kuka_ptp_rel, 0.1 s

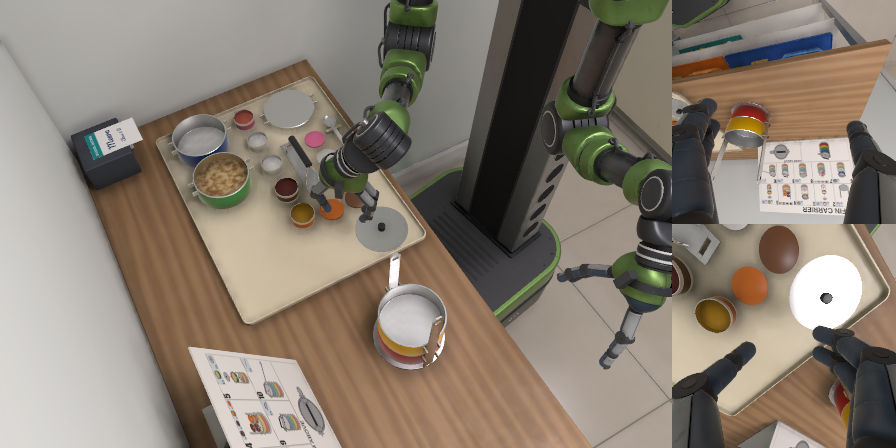R joints -40 13 98 -41 -105 -104, 476 19 106, 0 1 -100, -65 76 1, 57, tips 0 -38 145, 12 37 146, -12 37 147. L joints 58 -8 137 16 -85 -161, 343 477 203, 38 -19 -91, 45 89 0, 126, tips 0 75 145, 12 -74 147, -12 -74 147. Torso joints 658. Base. Camera 879 571 1139, -30 -44 -85, -79 62 -4

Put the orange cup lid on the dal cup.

R: PTP_REL {A1 1.46, A2 -1.31, A3 0.25, A4 -0.08, A5 -0.56, A6 2.36}
R: GRIP(58.2)
